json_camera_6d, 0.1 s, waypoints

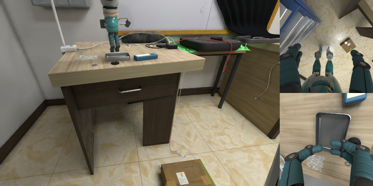R -130 -213 629, -8 70 71, 34 69 -65, 16, tips 0 -17 130, 12 16 131, -12 16 130. L -295 -141 102, 0 87 50, 60 -40 69, 126, tips 0 75 145, 12 -74 147, -12 -74 147. Camera 178, 0 -87 -50
{"right": {"position": [-0.130, -0.213, 0.629], "rotation": [0.938, -0.188, 0.291, 0.337, 0.685, -0.646], "gripper": 0.016, "thumb": [0.000, -0.017, 0.130], "index": [0.012, 0.016, 0.131], "middle": [-0.012, 0.016, 0.130]}, "left": {"position": [-0.295, -0.141, 0.102], "rotation": [-0.800, -0.299, 0.520, 0.600, -0.400, 0.693], "gripper": 0.126, "thumb": [0.000, 0.075, 0.145], "index": [0.012, -0.074, 0.147], "middle": [-0.012, -0.074, 0.147]}}

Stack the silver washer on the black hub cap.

{"right": {"position": [-0.163, -0.190, 0.587], "rotation": [0.802, -0.322, 0.503, 0.594, 0.518, -0.616], "gripper": 0.017, "thumb": [0.000, -0.017, 0.130], "index": [0.012, 0.017, 0.131], "middle": [-0.012, 0.016, 0.130]}, "left": {"position": [-0.295, -0.141, 0.102], "rotation": [-0.800, -0.299, 0.520, 0.600, -0.400, 0.693], "gripper": 0.126, "thumb": [0.000, 0.075, 0.145], "index": [0.012, -0.074, 0.147], "middle": [-0.012, -0.074, 0.147]}}
